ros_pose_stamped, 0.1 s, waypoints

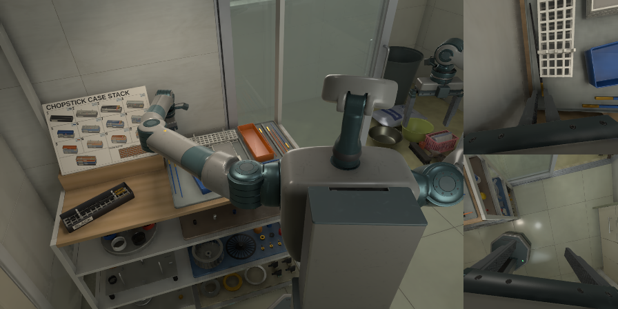R 469 -378 278, 0 0 -100, 0 -100 0, 128. L 710 648 41, 16 7 -98, -89 -42 -17, 15. Base. Camera -570 186 951, 78 11 -61, 8 -99 -7
right_pose: {position: {x: 0.4689, y: -0.3777, z: 0.2781}, orientation: {x: -1.000, y: 0.000, z: 0.001, w: 0.000}}
right_gripper: {position: 0.1280}
left_pose: {position: {x: 0.7104, y: 0.6481, z: 0.0408}, orientation: {x: -0.840, y: 0.535, z: -0.048, w: 0.072}}
left_gripper: {position: 0.0153}
base: {forward: 0.0000, left: 0.0000, turn_left: 0.000}

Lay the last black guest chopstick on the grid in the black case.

right_pose: {position: {x: 0.4687, y: -0.3772, z: 0.2785}, orientation: {x: -1.000, y: 0.000, z: 0.000, w: 0.000}}
left_pose: {position: {x: 0.7104, y: 0.6478, z: 0.0213}, orientation: {x: -0.840, y: 0.536, z: -0.046, w: 0.070}}
base: {forward: 0.0003, left: -0.0006, turn_left: -0.001}
